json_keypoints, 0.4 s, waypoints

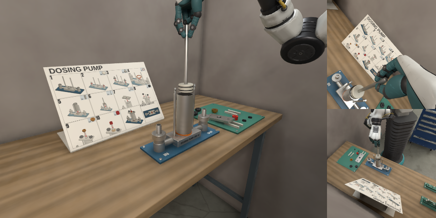R 467 -439 1185, 1 -1 -100, 92 -39 1, 2, tips 15 38 124, 24 54 126, 6 57 125, -10 42 56, -22 42 51. Base. Camera 476 112 1133, 11 -94 -33, -99 -11 -1
{"arm": {"points": [465.7, -438.2, 1305.0, 456.9, -434.7, 1184.9, 476.9, -443.1, 1185.2], "thumb": [15.0, 38.3, 124.3], "index": [24.2, 53.6, 125.5], "middle": [6.3, 56.6, 125.3], "ring": [-10.1, 42.2, 56.2], "little": [-21.9, 41.6, 50.9]}, "base": [0.0, 0.0, 0.000]}

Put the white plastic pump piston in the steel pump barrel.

{"arm": {"points": [464.4, -438.2, 1220.8, 457.2, -435.4, 1100.6, 475.6, -443.2, 1101.0], "thumb": [16.8, 52.1, 119.2], "index": [22.2, 46.3, 122.7], "middle": [5.8, 48.7, 121.5], "ring": [-10.6, 41.7, 56.8], "little": [-21.5, 41.6, 50.8]}}
